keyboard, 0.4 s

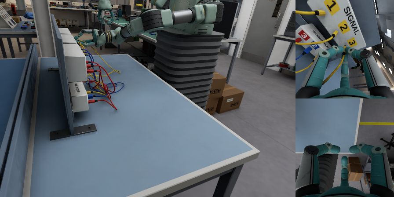R -278 154 1359, 0 100 0, 7 0 100, 26, tips 0 -21 132, 18 11 132, -18 10 133. L -361 207 1024, -90 10 -43, -9 -100 -4, 4, tips 0 9 147, 9 -5 146, -9 -5 146. Base. Camera 384, 4 46 89, 100 -8 0

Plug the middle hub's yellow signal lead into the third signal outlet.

L> a2 s2 x4 thumb 0 -3 -2 index -5 3 -3 middle 4 2 -3
